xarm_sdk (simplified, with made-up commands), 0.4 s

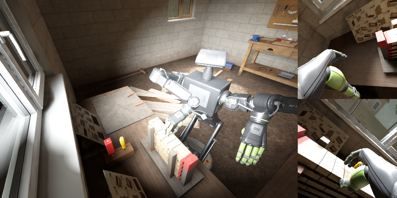R 479 71 268, 36 -7 -93, 91 -19 37, 41, tips 15 18 124, 24 74 125, 7 74 125, -10 41 65, -21 40 59. L 387 383 360, -1 0 -100, -97 -26 0, 96, tips 15 12 123, 21 -106 124, 4 -106 125, -13 -107 122, -28 -104 102. Base. Camera 904 389 896, -52 -62 -59, -75 67 -3
right.set_servo_cartesian([478.9, 70.9, 268.1, 158.6, -0.3, 78.4])
right.set_gripper_position(366)
right.move_thumb(14.9, 17.9, 124.0)
right.move_index(23.7, 74.1, 125.4)
right.move_middle(6.6, 74.3, 125.0)
right.move_ring(-9.7, 40.7, 65.2)
right.move_little(-21.2, 39.7, 58.7)
left.set_servo_cartesian([386.9, 382.9, 360.3, 179.7, 0.1, -75.1])
left.set_gripper_position(850)
left.move_thumb(15.0, 12.0, 123.1)
left.move_index(21.1, -105.6, 124.2)
left.move_middle(4.0, -106.2, 125.3)
left.move_ring(-12.5, -106.9, 121.5)
left.move_little(-28.1, -104.4, 102.2)
base.move(0.0, 0.0, 0.0)

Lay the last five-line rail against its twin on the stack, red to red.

right.set_servo_cartesian([483.3, 70.8, 267.7, 158.5, -0.3, 78.5])
right.set_gripper_position(334)
right.move_thumb(14.7, 21.5, 124.9)
right.move_index(23.3, 74.2, 125.4)
right.move_middle(6.6, 74.0, 125.1)
right.move_ring(-9.7, 40.6, 66.5)
right.move_little(-21.1, 39.2, 59.2)
left.set_servo_cartesian([386.3, 383.4, 360.3, 179.7, 0.1, -75.1])
